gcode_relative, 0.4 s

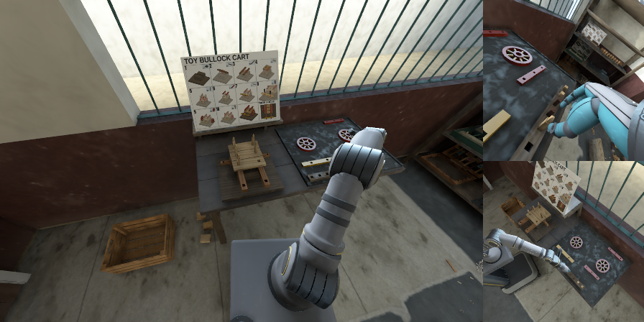R 505 -412 889, 19 4 -98, 19 -98 -1, 22, tips 13 15 105, 13 63 105, 6 36 62. Base. Camera 17 155 1448, 65 -2 -76, -3 -100 0

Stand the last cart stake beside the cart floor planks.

G91 G1 X0.5 Y-0.4 Z-2.4 A0.0 B0.0 C0.0 S22.7
